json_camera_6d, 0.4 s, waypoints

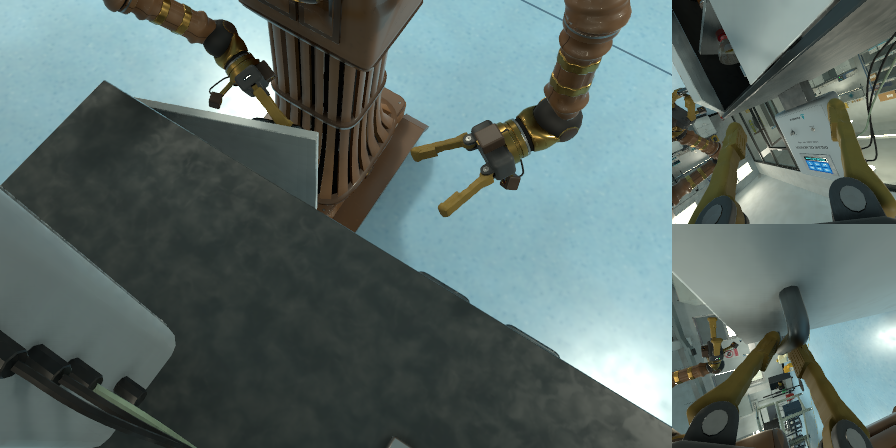R -103 -197 1110, 60 80 2, 6 -7 100, 13. L 154 -70 894, -88 44 17, 30 80 -52, 100. Camera 1271, 4 -37 -93
{"right": {"position": [-0.103, -0.197, 1.110], "rotation": [-0.801, 0.592, 0.093, 0.061, -0.073, 0.995], "gripper": 0.013}, "left": {"position": [0.154, -0.070, 0.894], "rotation": [0.365, 0.406, 0.838, 0.296, 0.803, -0.518], "gripper": 0.100}}

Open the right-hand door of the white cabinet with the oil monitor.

{"right": {"position": [-0.101, -0.207, 1.115], "rotation": [-0.783, 0.617, 0.084, 0.046, -0.078, 0.996], "gripper": 0.000}, "left": {"position": [0.154, -0.070, 0.894], "rotation": [0.366, 0.406, 0.837, 0.296, 0.802, -0.518], "gripper": 0.100}}
